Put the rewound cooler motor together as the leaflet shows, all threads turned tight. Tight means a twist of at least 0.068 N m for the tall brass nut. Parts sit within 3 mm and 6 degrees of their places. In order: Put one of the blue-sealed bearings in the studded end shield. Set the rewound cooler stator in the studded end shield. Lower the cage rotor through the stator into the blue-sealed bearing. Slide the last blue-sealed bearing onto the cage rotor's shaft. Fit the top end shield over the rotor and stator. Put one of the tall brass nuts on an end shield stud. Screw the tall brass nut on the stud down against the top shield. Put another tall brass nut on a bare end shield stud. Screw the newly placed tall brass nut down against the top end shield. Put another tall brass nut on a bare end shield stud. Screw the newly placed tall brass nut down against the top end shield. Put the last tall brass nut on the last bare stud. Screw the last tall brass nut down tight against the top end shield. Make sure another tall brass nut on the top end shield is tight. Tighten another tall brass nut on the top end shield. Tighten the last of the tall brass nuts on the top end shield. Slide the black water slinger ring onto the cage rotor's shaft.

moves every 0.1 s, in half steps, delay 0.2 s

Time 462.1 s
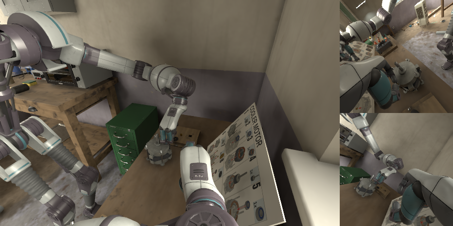C531 R510592325507582556510443582019t524531633i525586635m508554593e399575262 L494613384502600500542500591000t524454633i527429635m509444581e450566501

L503504504502474502500
L501504506502438502500t500502500i500499500e469496553
L501502506500416500500t500502500i500498500
L501500506500408498500t500503500i500497500
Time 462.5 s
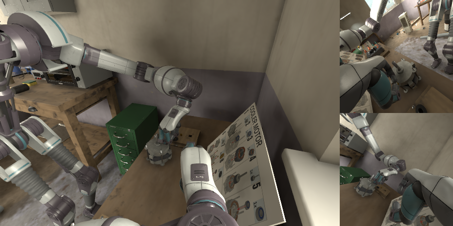C531 R510592325507582556510443582019t524531633i525586635m508554593e399575262 L495614384500600500557500582000t524455633i527428635m509445581e454566495

L499500504498406498500
L498498502498412498500
L496498503498416498500m500500501
L498498502498418498500t500501500m500500506
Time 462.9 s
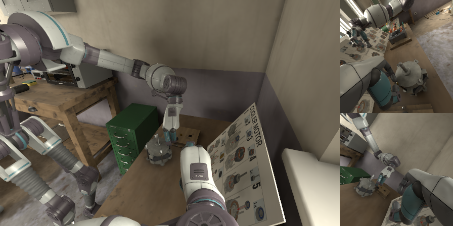C531 R510592325507582556510443582019t524531633i525586635m508554593e399575262 L495614385500600501498499600002t524457633i527425635m509445581e445565508

L496500503498416498500i500500501m500500507
L496500503498416498500m500500507
L496500501499412496500t500498501i500501501m500500506
L496498501500406498500t500495501i500505500e496556458
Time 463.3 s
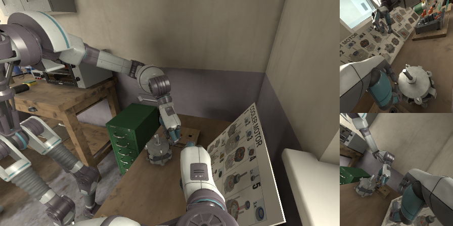C531 R510592325507582556510443582019t524531633i525586635m508554593e399575262 L495614385499600501450499586003t524458633i527425635m509446587e439567513

L496498499500400498500i500505500
L498498498502426498500t500496500i500502500
Lt500501499
L500500500502492498500t500499498i500503498
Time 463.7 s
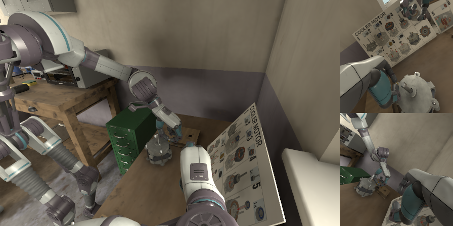C531 R510592325507582556510443582019t524531633i525586635m508554593e399576262 L494614386499600499408499539000t524454634i527428636m509446592e437578507

Lt501498498i501504498m500500497
Lm500501496
L500500500502502500500t500497499m500500496
L500502500502526500500m500500496
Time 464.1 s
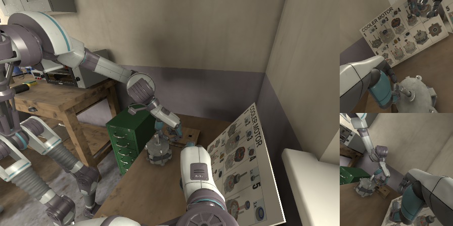C531 R510592325507582556510443582019t524531633i525586635m508554593e399576262 L494614386500600500403500524000t525454633i527429635m509446591e438582502

L502502500500556500500t500496499i500504499m500500497
L502502502500578500500t501496498i500504498m500500497e499438559
L502502502498588502500t501495498i501505498m500500497
L504504499498590502500m500499497
